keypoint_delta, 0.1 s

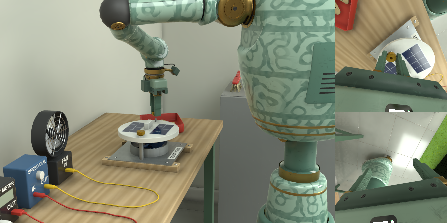R 601 554 1761, 0 100 0, 97 0 25, 110. L -46 409 1480, 1 100 0, 38 0 -92, 25. Base. Camera 545, 0 27 96, 100 1 0

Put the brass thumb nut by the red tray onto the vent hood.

R500500500 L501503500491501524508501477 B500500500
